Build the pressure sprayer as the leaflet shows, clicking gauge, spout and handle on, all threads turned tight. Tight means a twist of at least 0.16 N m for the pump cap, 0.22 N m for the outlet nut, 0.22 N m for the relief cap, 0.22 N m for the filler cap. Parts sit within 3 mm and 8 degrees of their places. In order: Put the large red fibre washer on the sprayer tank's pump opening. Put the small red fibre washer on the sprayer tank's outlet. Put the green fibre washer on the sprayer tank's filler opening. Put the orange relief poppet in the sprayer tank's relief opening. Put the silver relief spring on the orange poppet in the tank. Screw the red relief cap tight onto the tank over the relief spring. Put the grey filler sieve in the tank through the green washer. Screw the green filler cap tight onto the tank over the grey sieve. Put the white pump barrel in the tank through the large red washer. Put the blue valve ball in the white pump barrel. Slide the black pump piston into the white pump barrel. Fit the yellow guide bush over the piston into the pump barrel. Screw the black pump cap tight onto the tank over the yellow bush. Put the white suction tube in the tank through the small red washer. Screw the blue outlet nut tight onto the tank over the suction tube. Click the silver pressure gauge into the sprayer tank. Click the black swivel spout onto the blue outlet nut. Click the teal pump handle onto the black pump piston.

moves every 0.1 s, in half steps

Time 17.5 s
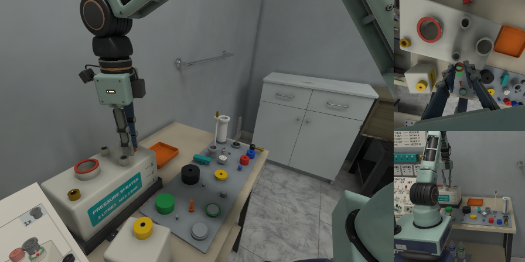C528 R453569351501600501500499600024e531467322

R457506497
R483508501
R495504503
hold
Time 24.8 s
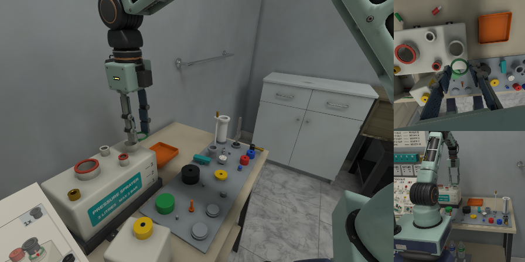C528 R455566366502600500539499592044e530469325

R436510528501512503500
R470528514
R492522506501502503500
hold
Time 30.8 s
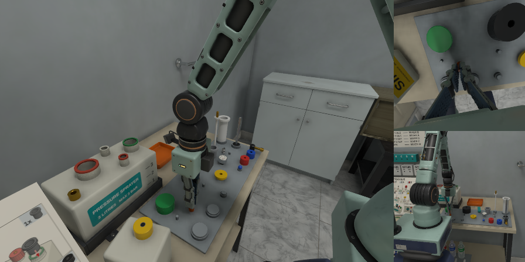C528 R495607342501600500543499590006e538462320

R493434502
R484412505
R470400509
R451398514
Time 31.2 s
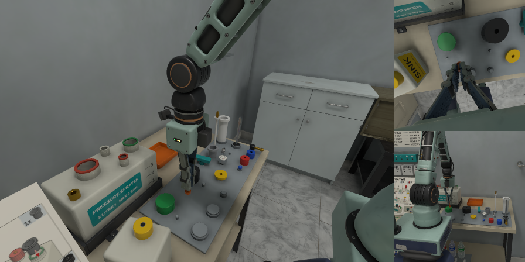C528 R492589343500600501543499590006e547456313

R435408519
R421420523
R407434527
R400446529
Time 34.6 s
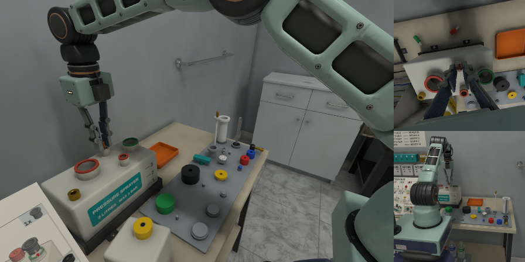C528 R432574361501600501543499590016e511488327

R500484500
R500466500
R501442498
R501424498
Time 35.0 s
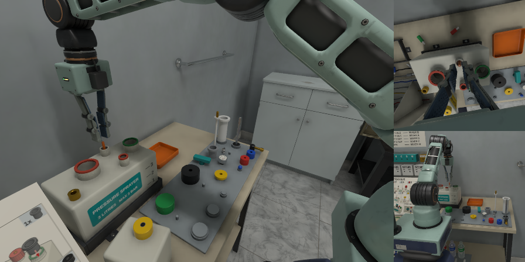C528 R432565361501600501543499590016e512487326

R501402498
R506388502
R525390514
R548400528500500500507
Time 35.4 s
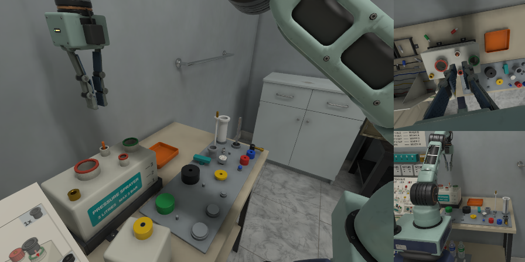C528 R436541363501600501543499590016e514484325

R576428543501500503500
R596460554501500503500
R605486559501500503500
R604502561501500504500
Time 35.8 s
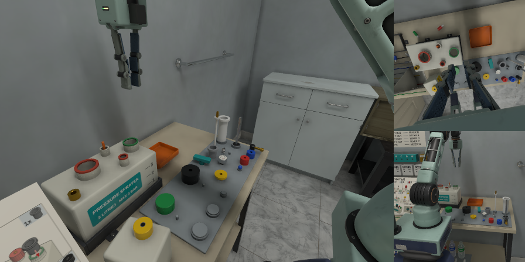C528 R456534375498600502543499590023e530470326

R607508559503500503500
R607508559503500503500
R603508558501500503500
R604510561501502503500
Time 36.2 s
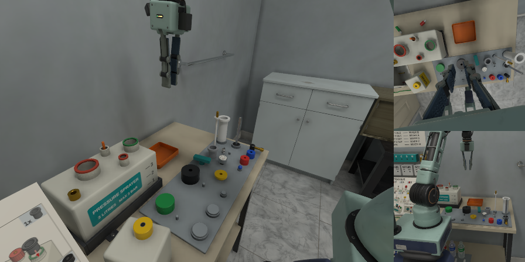C528 R480536388494600503543499590023e546460325

R606510561501502503500
R606510561503500503500
R604512561503500503500
R605518559501500503500
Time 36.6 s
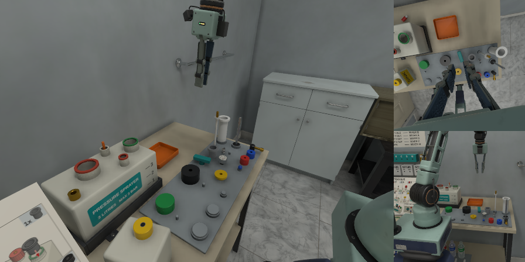C528 R501538400492600505543499590023e557457325

R596540556501500503500
R583564550501502503500
R569588541502502501500e522508530
R553604530502500501500e514514534
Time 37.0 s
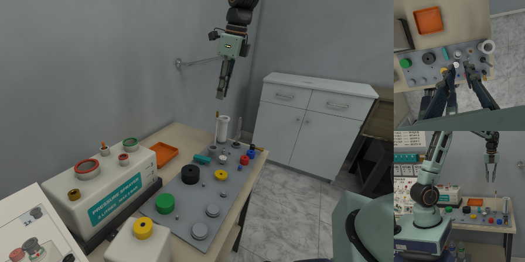C528 R521554412489599505543500590023e563458330

R539614523502500501500
R526618517502500501500
R519620512
R513618506
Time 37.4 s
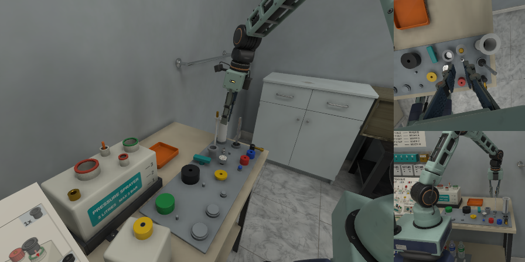C528 R527581415489599505543500590023e562463340

R509616505
R505604504
R501578503
R500548500
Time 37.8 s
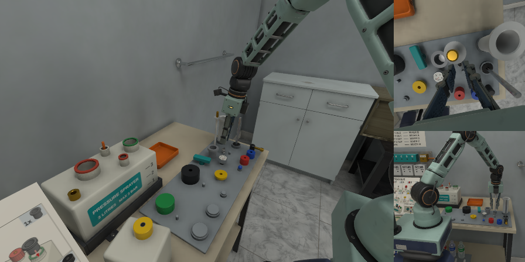C528 R528601416489599506543500590023e560472350

R501522498
hold
hold
R502508501
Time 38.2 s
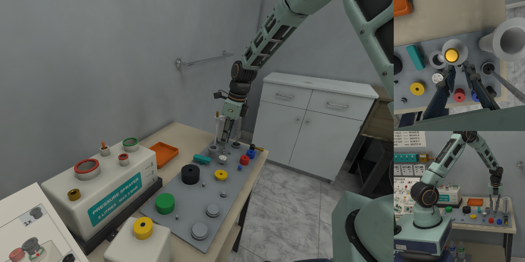C528 R528603415489599506543499590023e560473351

R503516499
R503522499
R501526498
R500524500
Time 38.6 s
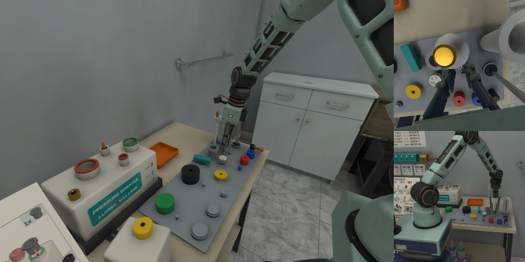C528 R528608415489599506543500590023e559475353

R500520500
hold
R499502502
R500500500
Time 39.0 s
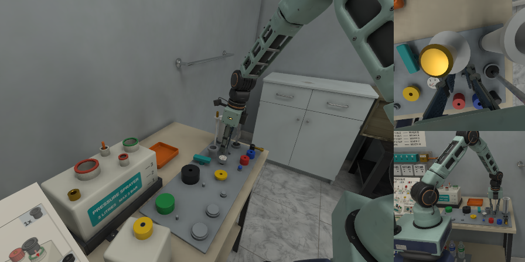C528 R528610415489599506543499590023e559476354

R500500500500500500487
R500500500
hold
hold
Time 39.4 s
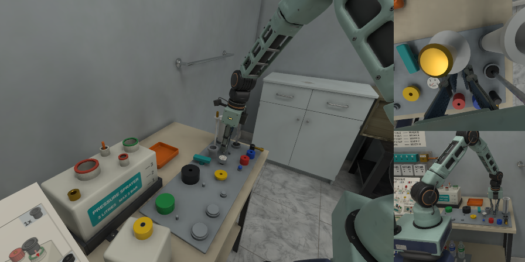C528 R528610415489599506543500590013e559476354

hold
R500500500500500500496
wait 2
R500482500
R497460497
R483432488
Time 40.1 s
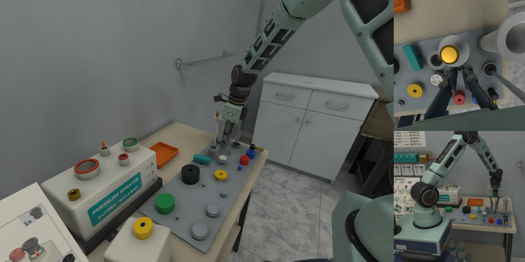C528 R528604414489599506543499590013e559474352

R466412481
R445408468500498500500
R425418457
R411434449498498499500
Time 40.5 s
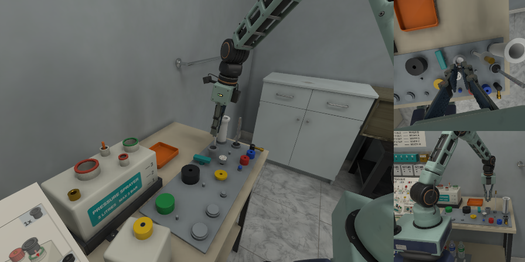C528 R514585407488599507542499591013e557465340

R406446447498496499500
R400456445
R397462442500498500500
R397468442500496500500
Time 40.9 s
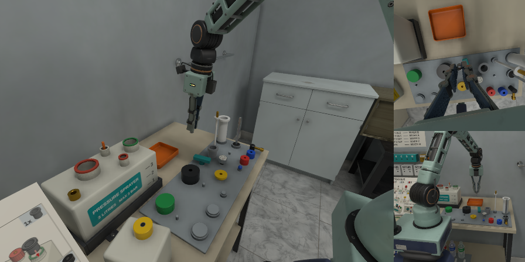C528 R492575394489599507540498591013e550462331

R397468442
R395468441497496501500
R395470441
R399470442500496500500
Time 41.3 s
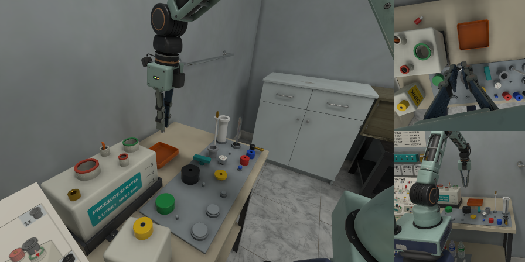C528 R469568381489599505538499592013e541464327

R399468442
R395470441499496502500
R395474441
R399482442500498500500
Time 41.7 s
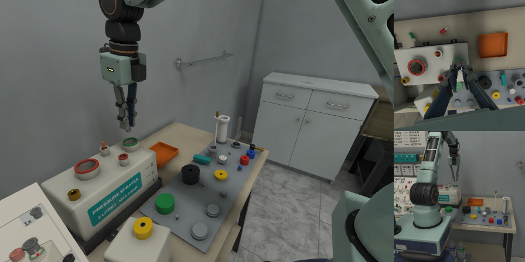C528 R446562368489599505536499593013e530469324

R406490447500496500500
R432504462
R462514480
R483512493
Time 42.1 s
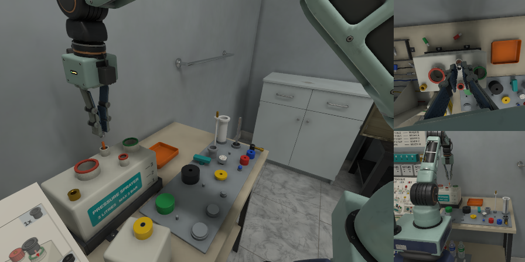C528 R433563361490599505535499594013e520476322

hold
hold
hold
hold
R500502500
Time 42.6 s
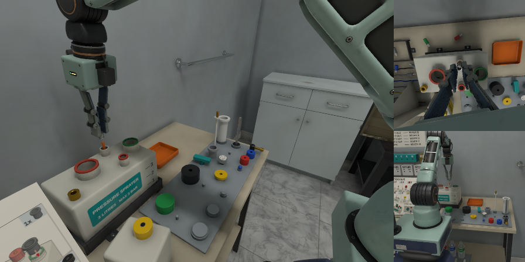C528 R433563361489599505535499594013e520476322

R500506500
R500514500
R500520500
R500524500
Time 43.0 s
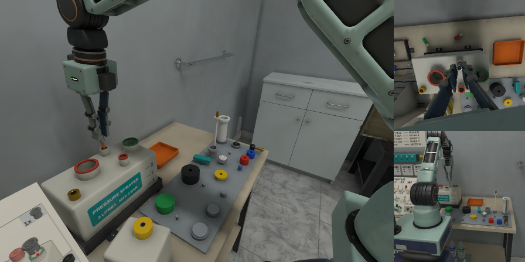C528 R433567361489599505535499594013e519477323

R500524500
R500524500
R500524500
R500524500
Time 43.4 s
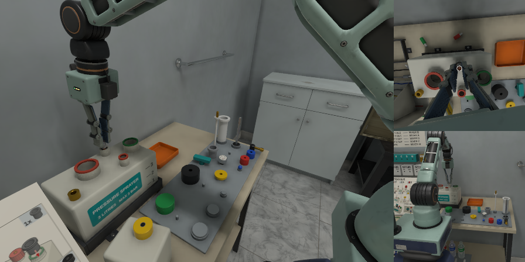C528 R433571361489599505535499594014e518478323

R500522500
R497520501
hold
R500498500
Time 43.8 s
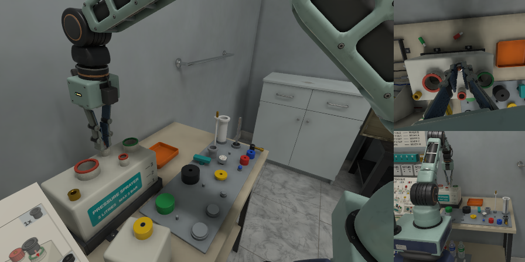C528 R433574361489599505535499594013e518479323

hold
R500500500500500500511
hold
hold
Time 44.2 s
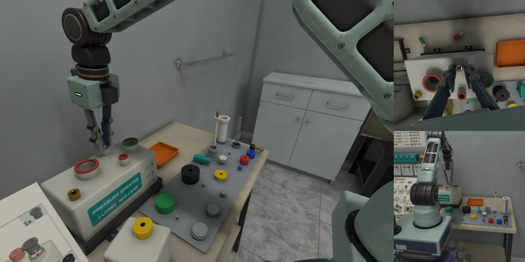C528 R433574361489599505535499594025e518479323

hold
hold
hold
R500484500
R504470501
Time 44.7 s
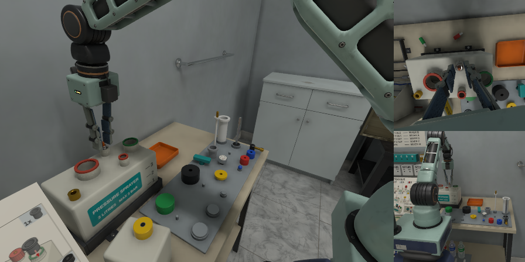C528 R433573361489599505535499594025e518478323

R521462507500494500500
R545466517500488500500
R579484527499480497500
R602504535499474496526
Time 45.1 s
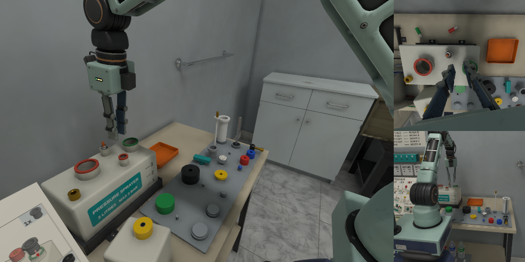C528 R443567364489599504526499597025e526471324

R612516538499470496500
R614520537499470496500
R612524538497472495500
R612528538497470495500
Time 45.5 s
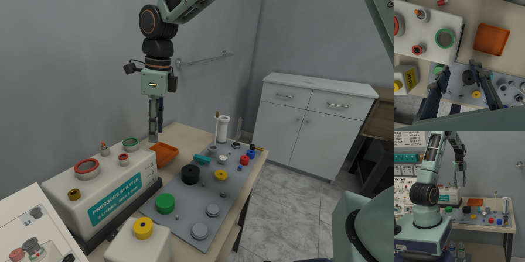C528 R471572374491600500501500600051e540464327

R612528538500470494500
R610526537502472494500
R610526535502472494500
R612526538500470494500
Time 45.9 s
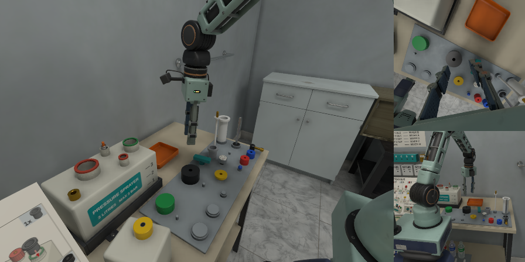C528 R495578382494600500478499598051e551460329

R610526537499470496500
R614528538501472496500
R610528537502472494500
R610532535502470494500
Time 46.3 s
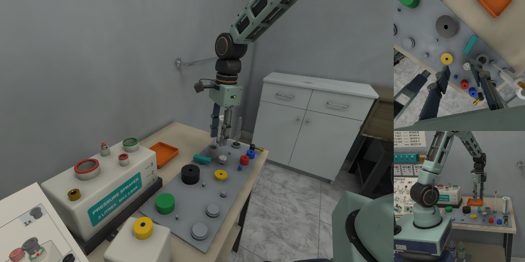C528 R520584390497600499457500590051e560460332

R610540537502472494500
R606546536501474496500
R591556531501476496500
R577564527503480497500
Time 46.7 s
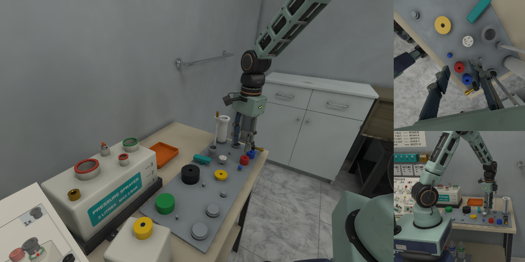C528 R542595397500600499440500580051e568462339

R548556515503488497500
R521540507503494499500
R506518502
R502506501
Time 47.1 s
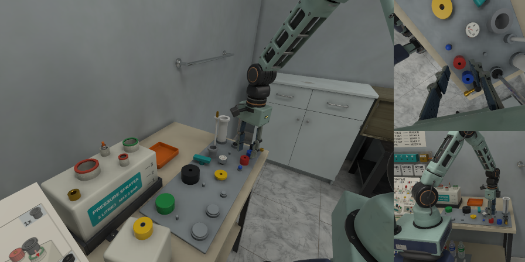C528 R547602399500600500437500577051e569466345

hold
hold
R498506499
R498514499
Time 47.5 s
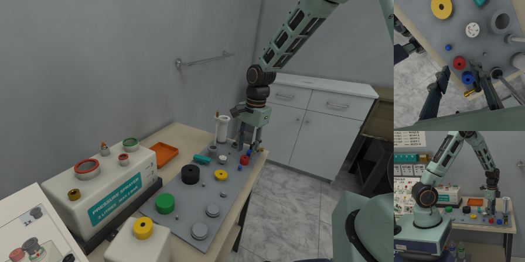C528 R546603399500600501437500577051e569466345

R497520501
R499520502
R500526500
R500532500
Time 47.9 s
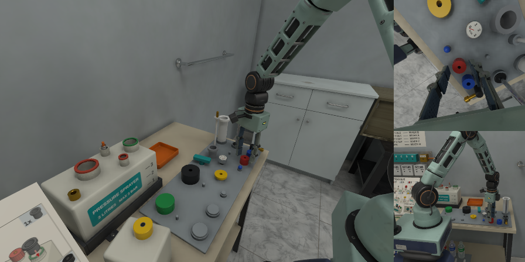C528 R546608399500600500437500577051e568469348

R500526500
R500518500
hold
hold
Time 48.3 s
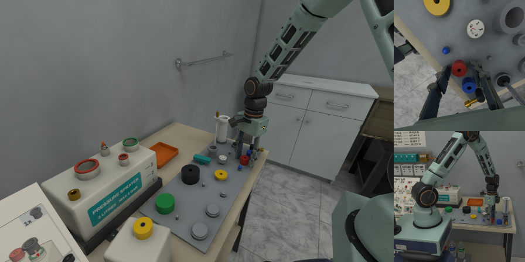C528 R546612399500600500437500577051e567471351

R500500500
R500500500500500500471
hold
hold
hold
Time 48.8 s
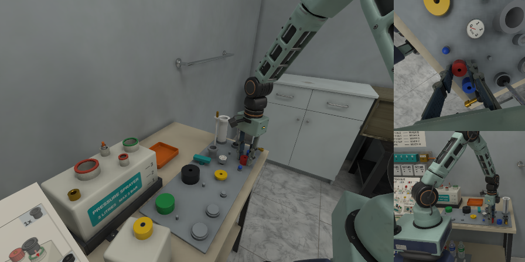C528 R546612399500600500437500577033e567471351

hold
hold
hold
hold
R494486498500498500500
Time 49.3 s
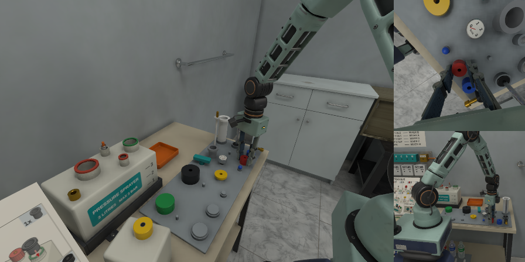C528 R546612399500600500437500577033e567471351

R485470495500494500500
R459452485500484500500
R432444476498474499500
R413442470499468497500
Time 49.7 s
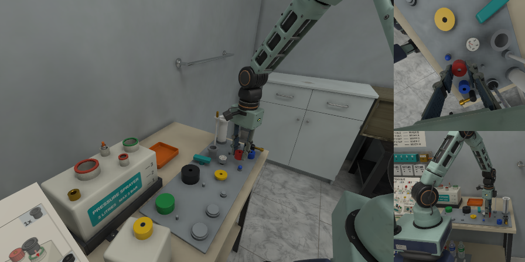C528 R537603396500600501428500569033e566466344

R403446469500464500500
R398448465500462500500
R400452466498462499500
R397452467497462501500
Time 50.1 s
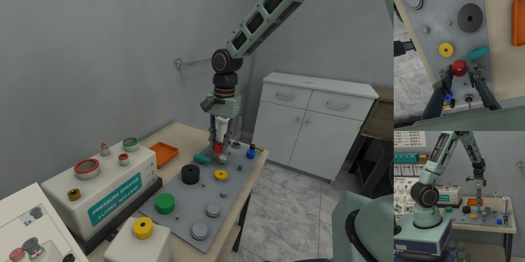C528 R515591389501600501411501546033e560463338

R397454467499462502500
R398454465500462500500
R396454465500462500500
R396454465499460502500
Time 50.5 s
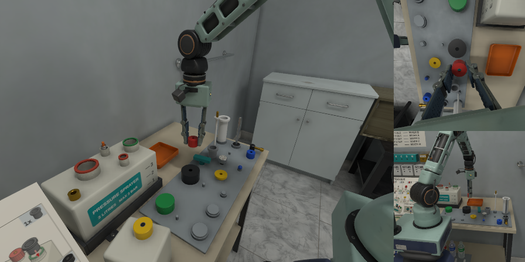C528 R492580381501600501402501518033e553464336

R398456465499460502500
R398454465500462500500
R397454467500462500500
R397454467499462502500
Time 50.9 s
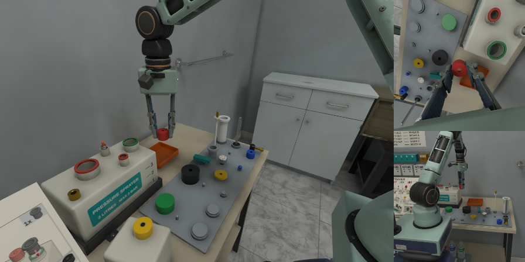C528 R472571374501600501400501492033e543468337

R398458465499462502500
R396462465500460500500
R391468465500460500500
R397488467499462502500
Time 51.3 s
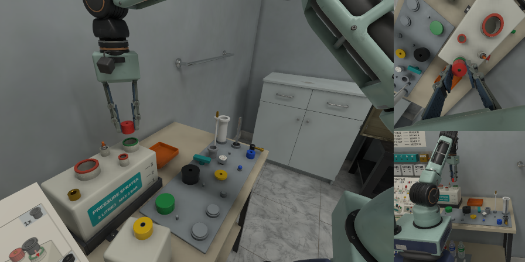C528 R446561366501600500409501459033e528478337

R407506470499466502500
R439522481501478503500
R473530491501490503500
R494518500
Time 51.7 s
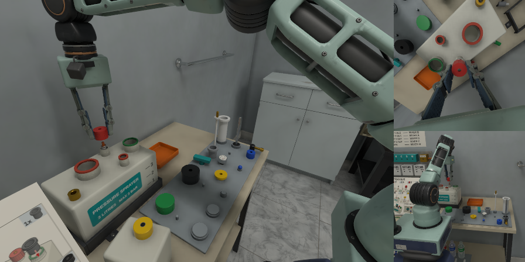C528 R432565361501600500417501444033e517489336

hold
hold
hold
R501504503
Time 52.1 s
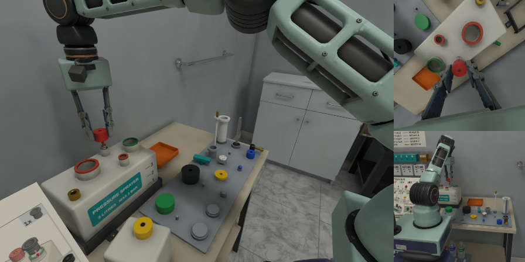C528 R432566361500600500418500443033e517489336

R501508503
R499514502
R500520500
R500524500
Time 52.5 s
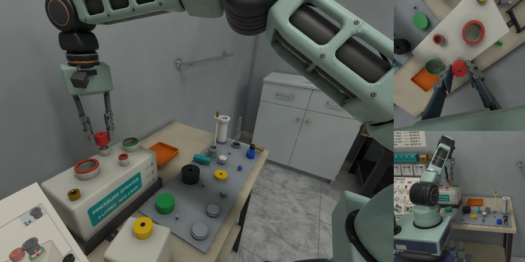C528 R432569361500600500418500443033e517490337

R500524500
R500522500
R500518500
R500510500
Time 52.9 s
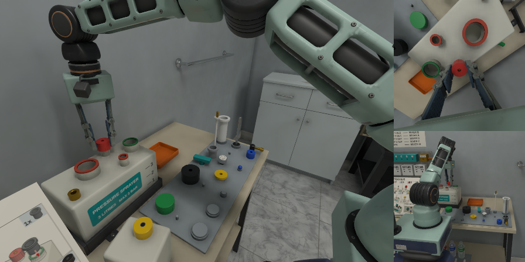C528 R432574361500600500418500443033e516491337

hold
hold
R499504502500548500500
R499504502500596500500
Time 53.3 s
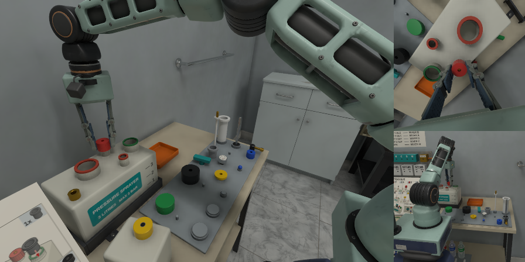C528 R432574361500600500406500465033e516490337

R499504502500614500500
R499504502500616500500
R500504500500616500500
R500504500500614500500
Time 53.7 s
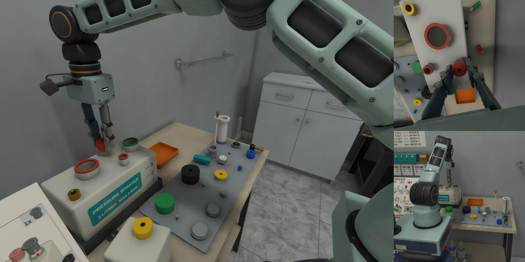C528 R433574361500600500413500550033e515489333

R500504500501616498500
R500504500501616498500
R500504500500616500500
R500502500500614500500
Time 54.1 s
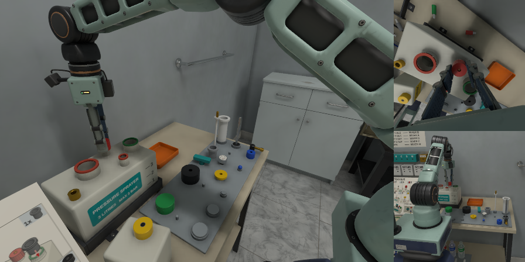C528 R433574361501600501482500598033e513488328

R500504500500614500500
R500504500500616500500
R498502499500616500500
R498502499500616500500
